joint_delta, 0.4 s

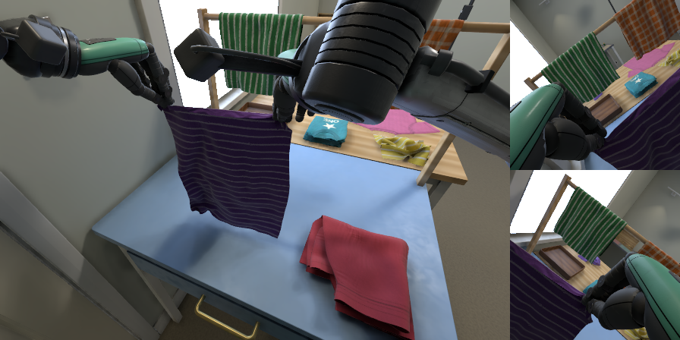R joints 89 28 -61 128 32 -103 74, 478 1 1121, 43 11 -90, 90 4 44, 0, tips 15 47 123, 22 50 126, 5 49 127, -13 47 122, -28 49 109. L joints 48 51 -6 120 70 -75 11, 528 209 1122, 35 -28 -90, -80 42 -44, 0, tips 11 -41 125, 20 -48 125, 4 -51 126, -12 -47 122, -27 -49 109. Torso joints 223. Base. Head 6 32. Camera 155 9 1282, 76 8 -64, 10 -100 -1

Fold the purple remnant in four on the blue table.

R499501500500500500500500t505534478i496475487m500486492r500501500l500500500 L499500500498501500497500t506481493i500510496m500507497r500499500l500499500 B500500500 E500500
